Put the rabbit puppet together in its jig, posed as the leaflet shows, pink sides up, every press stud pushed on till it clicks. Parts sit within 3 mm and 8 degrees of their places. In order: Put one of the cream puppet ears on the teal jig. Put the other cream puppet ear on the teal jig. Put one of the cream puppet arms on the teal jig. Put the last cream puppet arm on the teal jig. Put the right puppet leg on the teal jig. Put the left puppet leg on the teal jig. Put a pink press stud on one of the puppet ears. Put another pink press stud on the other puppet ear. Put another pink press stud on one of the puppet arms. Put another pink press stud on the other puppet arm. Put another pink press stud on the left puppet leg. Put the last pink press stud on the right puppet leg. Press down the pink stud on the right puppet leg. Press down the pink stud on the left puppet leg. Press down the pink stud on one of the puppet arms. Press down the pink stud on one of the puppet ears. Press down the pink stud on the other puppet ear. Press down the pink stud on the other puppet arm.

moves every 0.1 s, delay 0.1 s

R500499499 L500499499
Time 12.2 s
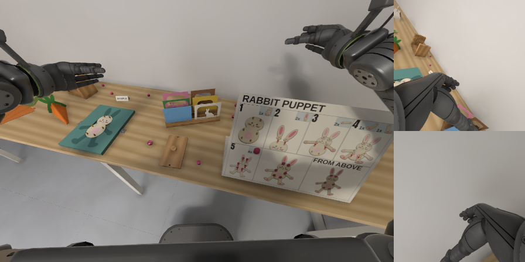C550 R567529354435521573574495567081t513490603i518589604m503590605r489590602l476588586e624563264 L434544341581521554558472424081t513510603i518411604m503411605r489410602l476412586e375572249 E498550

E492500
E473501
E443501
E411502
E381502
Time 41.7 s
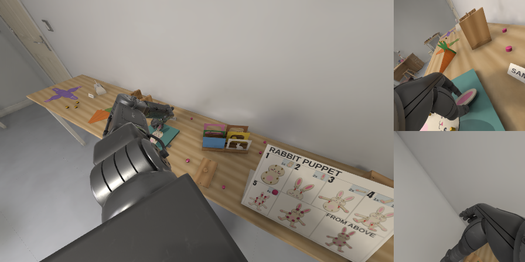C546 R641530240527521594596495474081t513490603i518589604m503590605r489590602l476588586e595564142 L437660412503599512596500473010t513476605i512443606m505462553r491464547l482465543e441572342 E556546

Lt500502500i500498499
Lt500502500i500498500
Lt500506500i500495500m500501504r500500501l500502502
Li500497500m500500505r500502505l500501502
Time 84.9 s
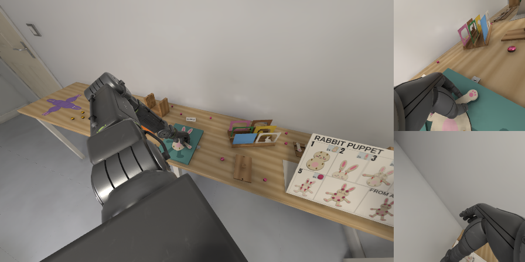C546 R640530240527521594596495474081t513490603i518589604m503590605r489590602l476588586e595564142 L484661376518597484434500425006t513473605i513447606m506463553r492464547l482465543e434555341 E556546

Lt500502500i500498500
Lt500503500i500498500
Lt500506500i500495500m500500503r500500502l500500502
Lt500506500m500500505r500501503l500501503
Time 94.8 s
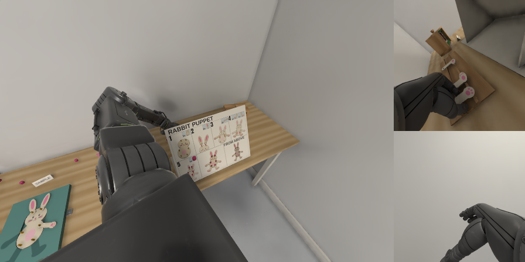C546 R640530240527521594596495474081t513490603i518589604m503590605r489590602l476588586e595564142 L469663394502600495411500454003t512472605i513450605m505463562r492466555l482467550e434565339 E556546

hold
hold
hold
L499495499
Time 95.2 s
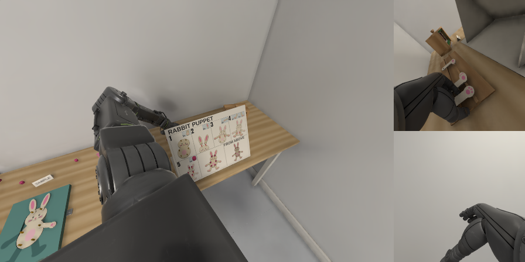C546 R640530240527521594596495474081t513490603i518589604m503590605r489590602l476588586e595564142 L469663394502600495411500454014t512479605i513443605m505463562r492466555l482467550e434565339 E556546

L499487499
L499482499500501500500
L499481499
L499485499
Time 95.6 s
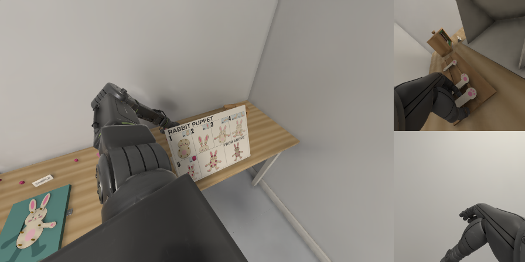C546 R641530240527521594596495474081t513490603i518589604m503590605r489590602l476588586e595564142 L469660394502600495411500454014t512479605i513443605m505463562r492466555l482467550e434561340 E556546

L499489499
hold
hold
hold
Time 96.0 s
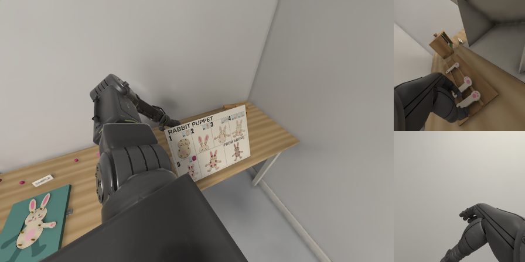C546 R640530240527521594596495474081t513490603i518589604m503590605r489590602l476588586e595564142 L469657394502600495411500454014t512479605i513443605m505463562r492466555l482467550e436556342 E556546

hold
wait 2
L504505500501503500500
L507511502501505500500
L506517502
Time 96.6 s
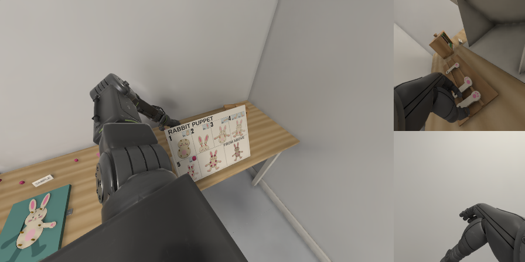C546 R640530240527521594596495474081t513490603i518589604m503590605r489590602l476588586e595564142 L469657394502600495411500455014t512479605i513443605m505463562r492466555l482467550e436557342 E556546

L503518502
L501513500
hold
hold
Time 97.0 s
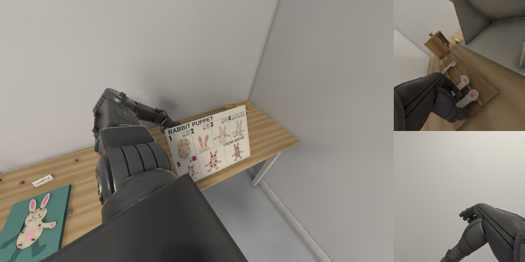C546 R640530240527521594596495474081t513490603i518589604m503590605r489590602l476588586e595564142 L471662395502600496409500458014t512479605i513443605m505463562r492466555l482467550e434567339 E556546

L500500499t500496500i500503500
Lt500494500i500506500
Lt500494500
Lt500495500i500506500
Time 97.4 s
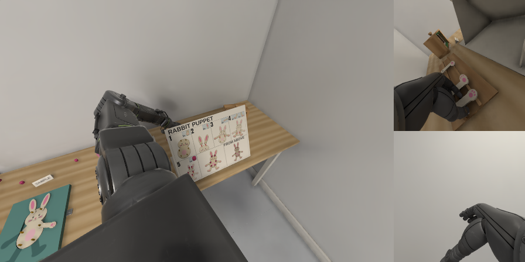C546 R640530240527521594596495474081t513490603i518589604m503590605r489590602l476588586e595564142 L471663395502600496409500458012t512478605i513444606m505463562r492466555l482467550e433568339 E556546

hold
Lt501494498i501507498l500500499
Lt501488496i502512495m500500498r500500498l500500498
Lt502483494i503517493m500500497
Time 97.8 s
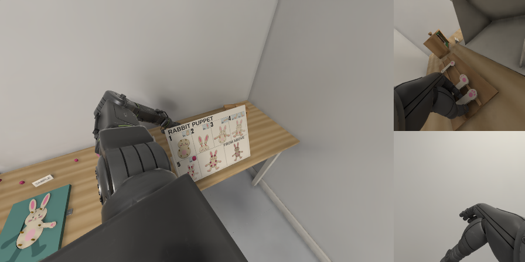C546 R640530240527521594596495474081t513490603i518589604m503590605r489590602l476588586e595564142 L471663395502600496409500458006t512474605i513449606m505463562r492466555l482467550e433568339 E556546

Li503515494r500500497l501500498
Lt502483494i503516494m500500497l501500498
Lr500500498
Lm500500497r500500498l500500498
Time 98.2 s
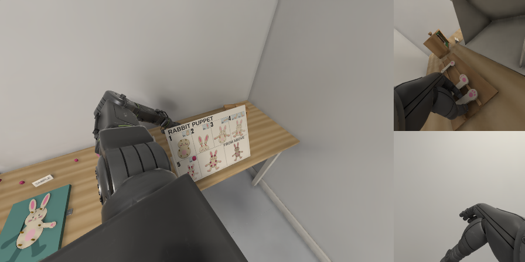C546 R640530240527521594596495474081t513490603i518589604m503590605r489590602l476588586e595564142 L471663395502600496409500458004t512473604i514450605m505463559r492466553l483467548e433568339 E556546

hold
Lm500500497r500500498l500500498
hold
Lm500500498r499500498l500499498
hold
L499492499
